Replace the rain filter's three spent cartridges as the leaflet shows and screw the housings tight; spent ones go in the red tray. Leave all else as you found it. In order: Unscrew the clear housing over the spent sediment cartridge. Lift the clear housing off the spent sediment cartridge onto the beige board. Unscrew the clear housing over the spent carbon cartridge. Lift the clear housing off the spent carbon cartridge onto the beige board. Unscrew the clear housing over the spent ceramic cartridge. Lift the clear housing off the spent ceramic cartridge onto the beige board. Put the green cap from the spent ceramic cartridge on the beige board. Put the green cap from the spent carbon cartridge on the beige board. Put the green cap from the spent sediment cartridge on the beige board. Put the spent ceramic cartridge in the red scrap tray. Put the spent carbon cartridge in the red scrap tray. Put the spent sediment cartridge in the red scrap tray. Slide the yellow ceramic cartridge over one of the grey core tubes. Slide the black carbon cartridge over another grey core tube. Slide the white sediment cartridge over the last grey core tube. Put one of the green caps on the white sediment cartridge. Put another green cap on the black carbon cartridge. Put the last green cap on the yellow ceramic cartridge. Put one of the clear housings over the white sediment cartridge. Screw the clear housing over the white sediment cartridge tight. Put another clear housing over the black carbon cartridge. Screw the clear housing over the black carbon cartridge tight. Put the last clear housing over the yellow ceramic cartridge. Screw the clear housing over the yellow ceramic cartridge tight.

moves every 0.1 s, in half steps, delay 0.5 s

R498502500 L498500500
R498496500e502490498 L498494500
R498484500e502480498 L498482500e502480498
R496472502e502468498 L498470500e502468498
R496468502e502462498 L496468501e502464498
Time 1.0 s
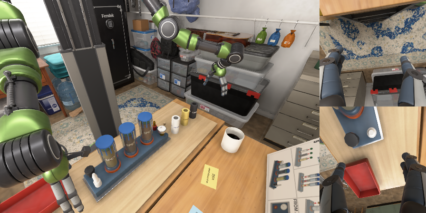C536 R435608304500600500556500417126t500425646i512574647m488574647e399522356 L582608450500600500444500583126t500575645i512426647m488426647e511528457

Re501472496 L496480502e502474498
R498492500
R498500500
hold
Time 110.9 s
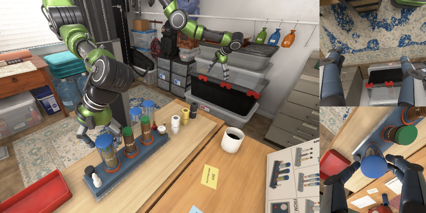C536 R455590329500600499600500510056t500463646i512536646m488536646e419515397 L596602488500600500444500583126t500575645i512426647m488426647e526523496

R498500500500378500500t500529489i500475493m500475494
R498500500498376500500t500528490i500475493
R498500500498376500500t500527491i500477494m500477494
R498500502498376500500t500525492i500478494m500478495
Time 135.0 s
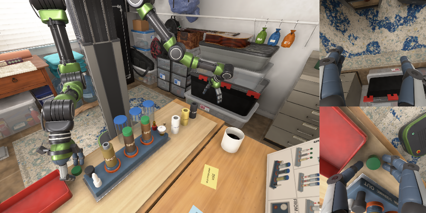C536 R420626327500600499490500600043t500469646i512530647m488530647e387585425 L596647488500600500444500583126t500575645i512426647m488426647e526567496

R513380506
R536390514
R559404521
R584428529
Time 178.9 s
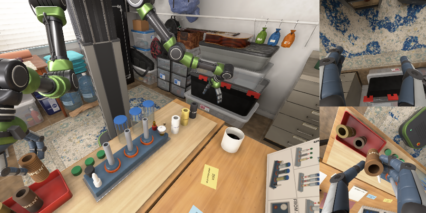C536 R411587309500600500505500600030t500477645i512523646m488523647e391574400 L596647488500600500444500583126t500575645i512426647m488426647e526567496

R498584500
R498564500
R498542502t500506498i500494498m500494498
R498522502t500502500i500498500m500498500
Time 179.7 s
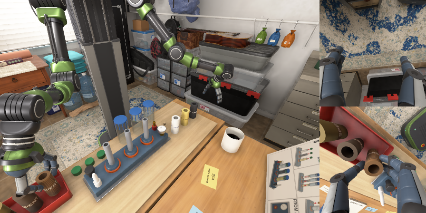C536 R411611309500600500505500600030t500476645i512523646m488523647e389578407 L596647488500600500444500583126t500575645i512426647m488426647e526567496

Rt500494500i500506500m500506500
hold
Ri500503500
hold
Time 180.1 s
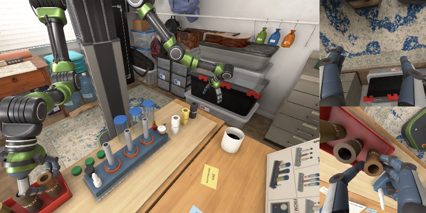C536 R411612309500600500505500600035t500474645i512525646m488526647e388578408 L596647488500600500444500583126t500575645i512426647m488426647e526567496

hold
hold
R498480500
R498454500
R500420502
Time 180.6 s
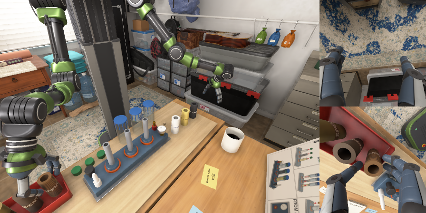C536 R411612309500600500505500600047t500468645i512531647m488532647e388578408 L596647488500600500444500583126t500575645i512426647m488426647e526567496

R505398505
R524390517
R545400533
R569426552
R587456563
R598482572
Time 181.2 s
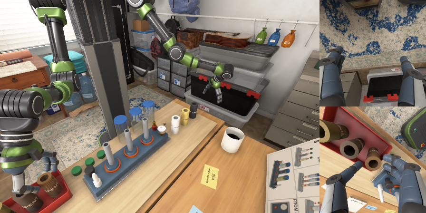C536 R411605309500600500505500600047t500468645i512531647m488532647e389577406 L596647488500600500444500583126t500575645i512426647m488426647e526567496

R600494574
R600500576
R600502574
R602502574
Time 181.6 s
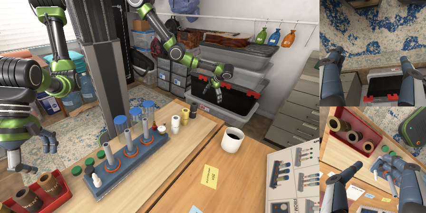C536 R418587314500600499506501600047t500468645i512531647m488532647e393575403 L596647488500600500444500583126t500575645i512426647m488426647e526567496

R602502574
R602502574
R600502574
R600502574
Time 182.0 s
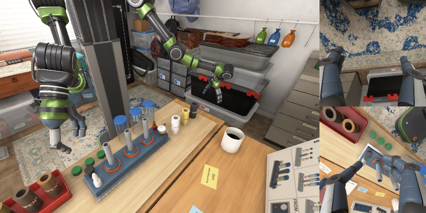C536 R437584327500600499505501600047t500468645i512531647m488532647e401576409 L596647488500600500444500583126t500575645i512426647m488426647e526567496

R600502574
R600502574
R600500572
R602502574
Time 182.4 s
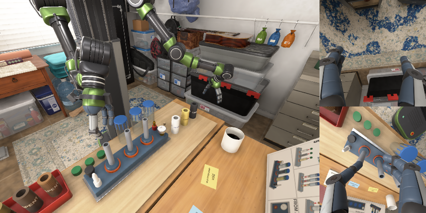C536 R456584341500600499506501600047t500468645i512531647m488532647e408576414 L596647488500600500444500583126t500575645i512426647m488426647e526567496

R602500574
R600502574
R600500574
R600500574
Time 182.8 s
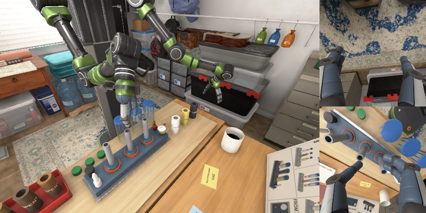C536 R477584356500600500505501600047t500468645i512531647m488532647e419573419 L596647488500600500444500583126t500575645i512426647m488426647e526567496

R600500574
R600504574
R598508572
R594528569
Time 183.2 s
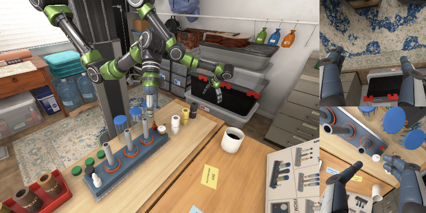C536 R494584368499600500506500600047t500468645i512531647m488532647e427569422 L596647488500600500444500583126t500575645i512426647m488426647e526567496

R582550560
R558568543
R534570526
R514560512
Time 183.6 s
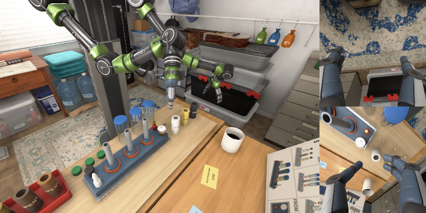C536 R513585381499600500506500600047t500468645i512531647m488532647e439562427 L596647488500600500444500583126t500575645i512426647m488426647e526568496

R503544506
R498528502
R498516502
hold
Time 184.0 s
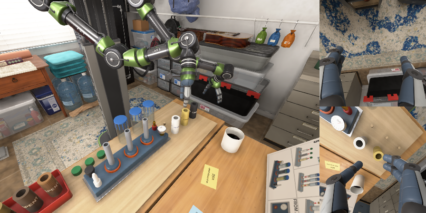C536 R529592392499600500505500600047t500468645i512531647m488532647e448554431 L596647488500600500444500583126t500575645i512426647m488426647e526568496

hold
R496502501
hold
hold
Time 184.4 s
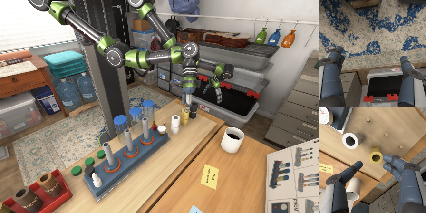C536 R531601394500600500505500600047t500468645i512531647m488532647e448554432 L596647488500600500444500583126t500575645i512426647m488426647e526568496

hold
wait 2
R496500501
hold
hold
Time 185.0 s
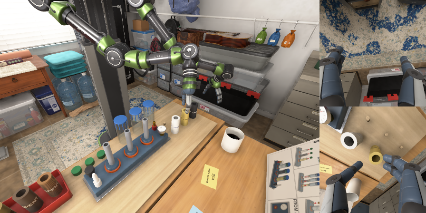C536 R531602394500600500505500600047t500468645i512531647m488532647e448554432 L596647488500600500444500583126t500575645i512426647m488426647e526568496

R497514506
R498532512
R498550512500498500500
R497558508t500504500i500496500m500496500
R498552502t500505500i500495500m500495500
R498538500i500495500m500495500
R498520500t500505500i500495500m500495500
Rt500505500i500495500m500495500
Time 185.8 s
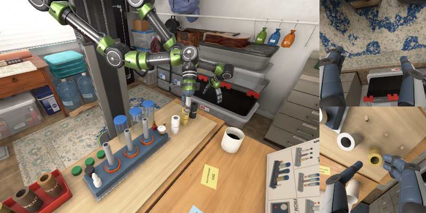C536 R531605395500600500505500600047t500468645i512531647m488532647e448554433 L596647488500600500444500583126t500575645i512426647m488426647e526568496

Rt500505500i500495500m500495500
Rt500502500i500495500m500495500
Ri500499499m500498499
R496498501t500506498i500496498m500496498
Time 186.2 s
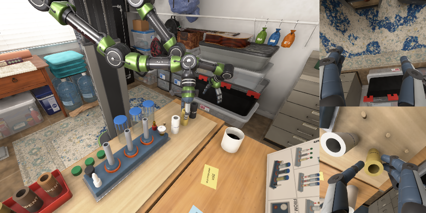C536 R531614396500600500505500600038t500472645i512527647m488527647e448554433 L596647488500600500444500583126t500575645i512426647m488426647e526568496

R496478501t500510497i500494498m500494498
R498452500t500511496i500493498m500493498
R498416500t500510497
R498390500
R496374499t500508498i500492498
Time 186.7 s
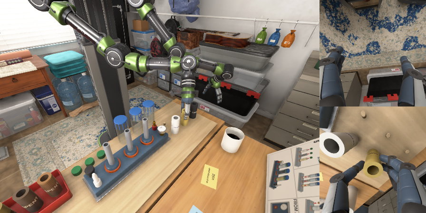C536 R531614396500600500505500600031t500475646i512523646m488523647e447554433 L596647488500600500444500583126t500575645i512426647m488426647e526568496

R491372495
R478378483
R459390467
R435418446
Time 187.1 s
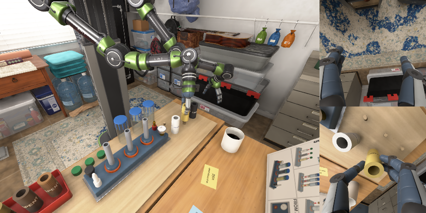C536 R531604396500600500505500600029t500477645i512523646m488523646e447555433 L596647488500600500444500583126t500575645i512426647m488426647e526568496

R414448428
R403476418
R400490414500498500500
R400496414
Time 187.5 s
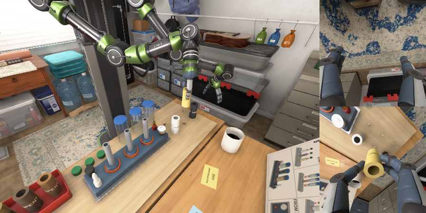C536 R528579393500600500505500600030t500477645i512523646m488523646e449552431 L596647488500600500444500583126t500575645i512426647m488426647e526568496

R400498414
R400498414
R400498414
R400498414
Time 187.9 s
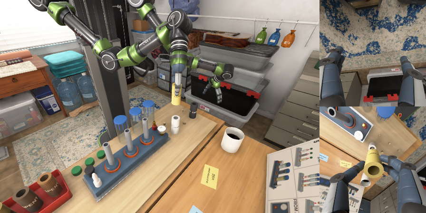C536 R514572381500600500505500600030t500477645i512523646m488523646e444556426 L596647488500600500444500583126t500575645i512426647m488426647e526568496

R400498414
R400498414
R398498414
R400498414
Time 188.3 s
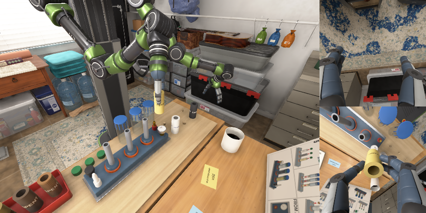C536 R497571365500600500504500600030t500477645i512523646m488523646e434563419 L596647488500600500444500583126t500575645i512426647m488426647e526568496

R402498416
R412502427
R426506439
R446510457
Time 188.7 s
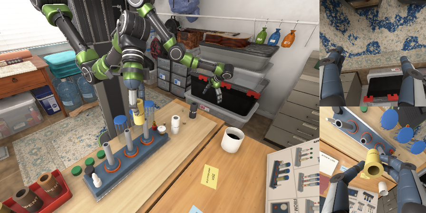C536 R479571349500600500504500600030t500477645i512523646m488523646e425566412 L596647488500600500444500583126t500575645i512426647m488426647e526567496

R464512470
R480510482
R487508492
hold
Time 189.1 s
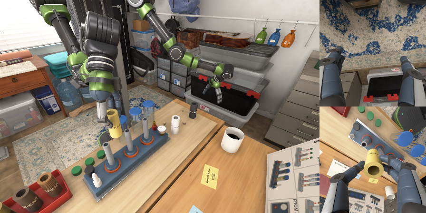C536 R462570334500600500504500600030t500477645i512523646m488523646e417567405 L596647488500600500444500583126t500575645i512426647m488426647e526567496

hold
hold
R498508500
R498514502
